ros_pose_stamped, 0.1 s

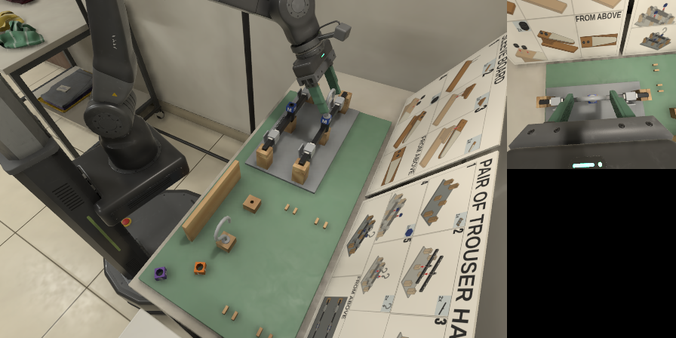R 432 -438 165, 13 -48 -87, -96 -28 0, 68. Base. Camera -84 -746 630, 40 48 -78, 72 -69 -5
pose: {position: {x: 0.4319, y: -0.4375, z: 0.1648}, orientation: {x: 0.772, y: -0.581, z: 0.205, w: 0.156}}
gripper: {position: 0.0680}
base: {forward: 0.0000, left: 0.0000, turn_left: 0.000}

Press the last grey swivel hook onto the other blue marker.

pose: {position: {x: 0.4321, y: -0.4375, z: 0.1647}, orientation: {x: 0.772, y: -0.581, z: 0.205, w: 0.156}}
base: {forward: 0.0001, left: 0.0001, turn_left: 0.000}
